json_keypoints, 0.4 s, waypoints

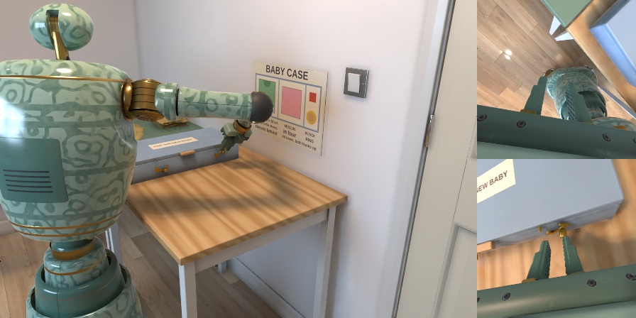R 501 -403 81, 32 52 -79, 63 -74 -23, 20. L 363 183 161, 9 -10 -99, -29 -95 7, 30. Base. Camera -946 -601 592, 93 9 -36, 10 -100 0
{"right": {"points": [462.3, -465.5, 175.5, 488.4, -388.0, 85.4, 513.8, -417.6, 76.2]}, "left": {"points": [352.2, 194.9, 279.5, 355.9, 158.7, 162.4, 370.7, 206.9, 158.9]}, "base": [0.0, 0.0, 0.000]}

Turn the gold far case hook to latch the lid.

{"right": {"points": [476.9, -491.1, 159.4, 495.0, -397.4, 83.9, 518.3, -424.5, 66.3]}, "left": {"points": [352.4, 194.9, 279.5, 356.0, 158.8, 162.3, 370.8, 206.9, 158.8]}, "base": [0.1, 0.0, 0.000]}
